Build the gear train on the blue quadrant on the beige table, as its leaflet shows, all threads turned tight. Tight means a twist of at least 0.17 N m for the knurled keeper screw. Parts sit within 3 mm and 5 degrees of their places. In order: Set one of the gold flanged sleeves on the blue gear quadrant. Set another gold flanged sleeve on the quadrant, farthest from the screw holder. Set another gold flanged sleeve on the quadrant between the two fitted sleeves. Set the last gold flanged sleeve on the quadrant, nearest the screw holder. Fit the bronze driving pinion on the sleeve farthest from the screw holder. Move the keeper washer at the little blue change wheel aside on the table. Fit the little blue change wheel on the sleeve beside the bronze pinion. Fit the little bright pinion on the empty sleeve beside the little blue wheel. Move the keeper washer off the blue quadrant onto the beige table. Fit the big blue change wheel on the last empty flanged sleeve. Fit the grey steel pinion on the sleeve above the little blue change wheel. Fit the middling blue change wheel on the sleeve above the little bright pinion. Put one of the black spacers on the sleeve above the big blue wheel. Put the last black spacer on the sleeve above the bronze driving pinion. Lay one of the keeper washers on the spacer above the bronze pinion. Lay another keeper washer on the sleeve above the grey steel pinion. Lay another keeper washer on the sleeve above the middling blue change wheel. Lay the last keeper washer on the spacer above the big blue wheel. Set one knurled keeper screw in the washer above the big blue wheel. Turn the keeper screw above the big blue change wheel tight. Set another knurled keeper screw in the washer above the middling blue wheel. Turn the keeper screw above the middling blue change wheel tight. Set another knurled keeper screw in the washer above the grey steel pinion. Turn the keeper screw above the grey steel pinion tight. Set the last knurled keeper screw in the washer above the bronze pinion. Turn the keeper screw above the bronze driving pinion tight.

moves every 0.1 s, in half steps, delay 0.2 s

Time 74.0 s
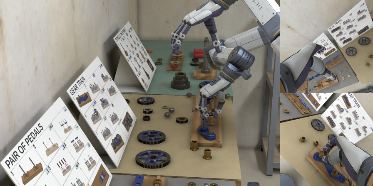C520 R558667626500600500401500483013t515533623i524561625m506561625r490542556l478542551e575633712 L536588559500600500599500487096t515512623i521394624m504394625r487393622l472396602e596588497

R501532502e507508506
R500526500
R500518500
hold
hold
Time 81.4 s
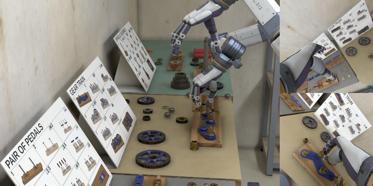C520 R553660640500600500401500483012t515534624i524562625m505561624r490543556l478541551e580627727 L536588559500600500599500487096t515512623i521394624m504394625r487393622l472396602e596588497

R501540504
R501542502e511512511
R501542502e511512507
R500538500
R500534500t501519493i497487495l500501500
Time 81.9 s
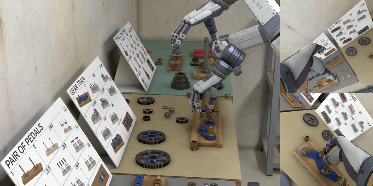C520 R553668641500600500401500483012t515534624i524562625m505561624r490543556l478541551e582630728 L536588559500600500599500487096t515512623i521394624m504394625r487393622l472396602e596588497

R500532500
R500526500
R500518500
R500510500
hold
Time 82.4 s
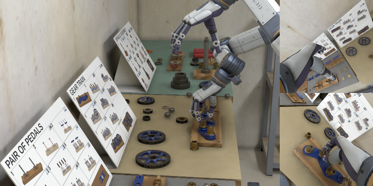C520 R553675641500600500401500483012t515534624i524562625m505561624r490543556l478542551e584634728 L536588559500600500599500487096t515512623i521394624m504394625r487393622l472396602e596588497

hold
Rt501515495i499491497m500494498
R500500500t500505498i500497499m500498499
Rt500499500i500501500m500501500
Rt500497500i499503500m500503500
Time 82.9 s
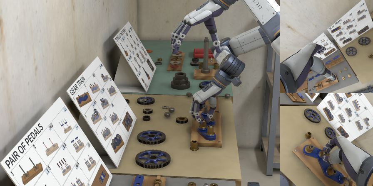C520 R553676641500600500401500483013t514534624i524562625m505561624r490543556l478542551e585634728 L536588559500600500599500487096t515512623i521394624m504394625r487393622l472396602e596588497

Rt500496500i499505500m500505500
Rt501490500i500509500m501509500r500498504l501498503
Rt501492500i500506500m501506500r500499503l501497505
Rr500498506l500499503
Rt500499500r500499504l500499505
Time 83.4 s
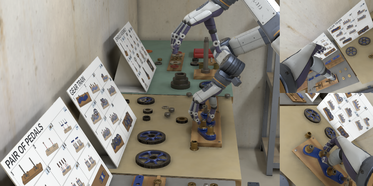C520 R553676641500600500401500483029t515525624i524570625m506569625r490542558l478541552e585634728 L536588559500600500599500487096t515512623i521394624m504394625r487393622l472396602e596588497

R500498500r500500504
R500496500r500500502l501499504
R500486500r500500502
R499474498m500500501r500500502
R495466487r500500502
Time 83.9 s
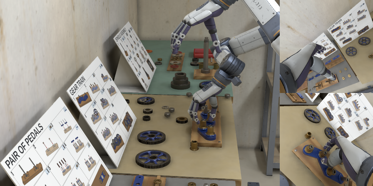C520 R553676641500600500401500483033t515523624i524571625m506571625r490541564l479539559e584634728 L536588559500600500599500487096t515512623i521394624m504394625r487393622l472396602e596588497

R488466468500502500500r500499501
R476476441500506500500e458492434
R467486416500508500500e453496409
R463498407500510500500e458502398
R464506409500510500500e470506402
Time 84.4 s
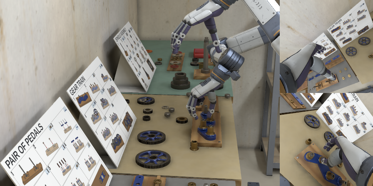C520 R550669633500600500401500486033t515523624i524571625m506571626r490540566l479539560e579632722 L537588559500600500599500487096t515512623i521394624m504394625r487393622l472396602e596588497

R470518426500508500500
R478526446500506500500
R489528470
R495522487
R499512498
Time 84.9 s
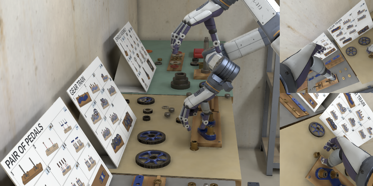C520 R543672615501600501400501493033t515523624i524571625m506571626r490540566l479539560e572633701 L536588559500600500599500487096t515512623i521394624m504394625r487393622l472396602e596588497

R500506500
hold
hold
hold
R500514500
R498530501
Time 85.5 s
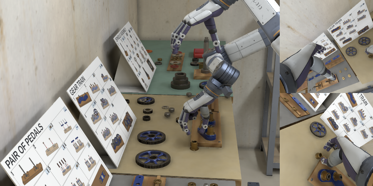C520 R542675614500600500400500493033t515523624i524571625m506571626r490540566l479539560e573635699 L536588559500600500599500487096t515512623i521394624m504394625r487393622l472396602e596588497

R498544501
R500546500
R500538500
R501526502e503506503
R500512500
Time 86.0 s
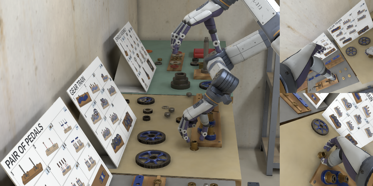C520 R542683614501600500400501493033t515523624i524571625m506571626r490540566l479539560e575638699 L536588559500600500599500487096t515512623i521394624m504394625r487393622l472396602e596588497

R500504500
hold
hold
Rt500511500i500489500m500488500
hold
Rt500511500i500489500m500494499
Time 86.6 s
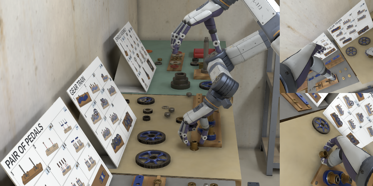C520 R542685614500600500400500493032t515523624i524571625m506570626r490540566l479539560e575639700 L536588559500600500599500487096t515512623i521394624m504394625r487393622l472396602e596588497

Rt500498500m500499499
Rt501506498i499497499m500495498r500500499
Rt502513495i499495497m500492497r500500497l501500497
R500492500t502516495
R500476500t502515495i499494498m500492497r500500497
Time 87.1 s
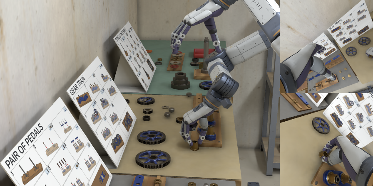C520 R542685614500600500400500493015t515530624i524560626m506560625r490540565l479539559e575639700 L536588559500600500599500487096t515512623i521394624m504394625r487393622l472396602e596588497

R501446502t501514496r500500497l501500497
R503414507e481464507
R507398523500496500500r500500497l500500498e481454522
R511396547500492500500t501516495i498492497m499491496r500500497l500500498e486450548
R519420574500486500500t502518494i498491497m499490496e502462578
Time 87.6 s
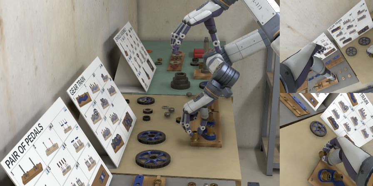C520 R542673615500600500400500493014t515532624i524561625m507560625r490540561l480539555e573636700 L536588559500600500599500487096t515512623i521394624m504394625r487393622l472396602e596588497

R526446597500482500500t502520493i498490497m499489495r500501498l500501498e520472606
R531476612500480500500e543482625
R532492618500478500500l500501499e561482635
R533504618501478497500r499501499l500501499
R533506616501478497500
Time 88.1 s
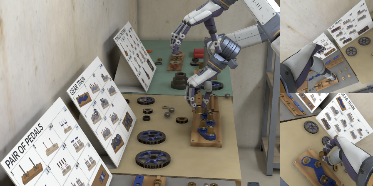C520 R548658636499600500402499479013t515532624i524560625m506560625r491541557l479540552e576627720 L536588559500600500599500487096t515512623i521394624m504394625r487393622l472396602e596588497

R532506614500478500500
R531506612500480500500r500502499l500501499
R527504601500482500500
R523502585499484498500t501517494i499492497m500491496e598456574
R517502562500488500500t501514496i499494498m500493497e575460551
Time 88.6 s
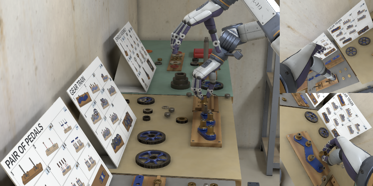C520 R556660664500600500408500462013t515532624i524561625m506560625r490542556l478541551e599622751 L536588559500600500599500487096t515512623i521394624m504394625r487393622l472396602e596588497

R510502539500494500500e547474529
R506502521502496499500
R502502510
hold
hold
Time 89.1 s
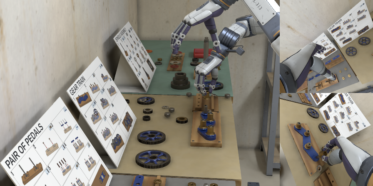C520 R560660676500600501411500455014t515531624i524561625m506560625r490543556l478542550e616614763 L536588559500600500599500487096t515512623i521394624m504394625r487393622l472396602e596588497

hold
R500512500
R498526501
R498538501
R498542501
R500542500
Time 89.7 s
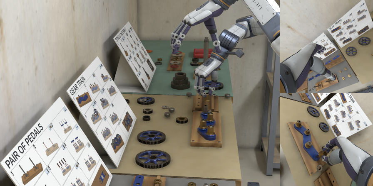C520 R560663676500600501411500455014t515531624i524561625m506560625r490543556l478542550e617615763 L536588559500600500599500487096t515512623i521394624m504394625r487393622l472396602e596588497

R502538499
R500532500
R500532500
R500526500
R502518499
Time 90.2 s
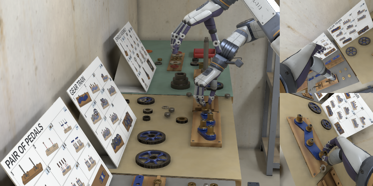C520 R559673676500600501411500455014t515531624i524561625m506560625r490543556l478542550e618619762 L536588559500600500599500487096t515512623i521394624m504394625r487393622l472396602e596588497

R502508499t501516495i499493498m500492497
hold
Rt501517494m499491496
R499500498i498492497m499490496
Rt502519494
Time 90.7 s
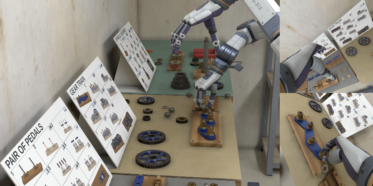C520 R560676676500600501411500455013t515531624i524560625m507560625r490543556l478542550e618621762 L536588559500600500599500487096t515512623i521394624m504394625r487393622l472396602e596588497

Rt501509498i499496499m500495498
Rt501500500i501500500m501500500
Rt500498500i501502500m500503500
Rt500497500i500505500m500505500
Rt500491500i500512500m500512500r500499502l500499501
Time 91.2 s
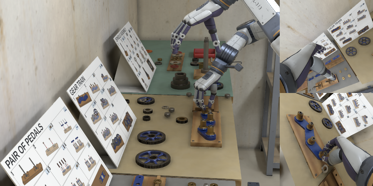C520 R560676676500600501411500455016t514530624i524561625m506561625r490543556l478542550e618621762 L536588559500600500599500487096t515512623i521394624m504394625r487393622l472396602e596588497

Rt501480500i500520500m500521500r500497503l500499503
Rt501484500m500517500r500498506l501498506
Rt500491500m500509500r500499504l500500504
Rt500498500l500500502
Rr500500502l500500502
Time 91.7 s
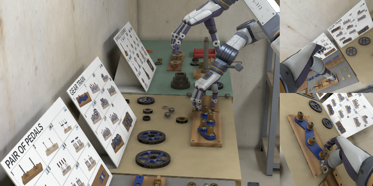C520 R560676676500600501411500455055t515512625i524581625m506582626r490540561l478540555e618621762 L536588559500600500599500487096t515512623i521394624m504394625r487393622l472396602e596588497

hold
Rr500500502
Rr500500502l501500502
R501498502r500500502
R501490502r500500502
R500478500l500499501
R493468498500498500500
R478464500500494500500
